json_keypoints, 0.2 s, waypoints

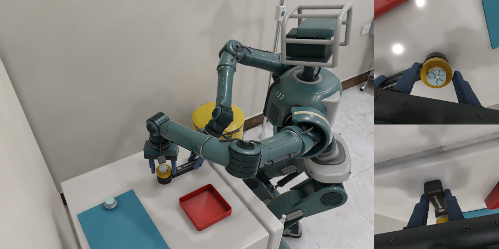R 409 248 24, 45 37 -81, -64 77 0, 30. L 504 326 48, 0 0 -100, 100 7 0, 62. Base. Camera 242 1095 892, 17 -76 -62, -98 -19 -3
{"right": {"points": [355.4, 204.2, 121.4, 425.0, 229.3, 23.7, 393.3, 267.5, 23.5]}, "left": {"points": [503.7, 325.8, 167.9, 544.7, 328.9, 47.9, 462.6, 323.2, 47.9]}, "base": [0.0, 0.0, 0.000]}

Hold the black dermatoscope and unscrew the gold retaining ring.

{"right": {"points": [354.8, 203.8, 122.4, 419.8, 234.1, 24.6, 396.9, 261.6, 24.4]}, "left": {"points": [503.5, 326.3, 168.1, 541.6, 309.7, 48.1, 465.6, 343.6, 48.1]}, "base": [0.5, -0.2, -0.001]}
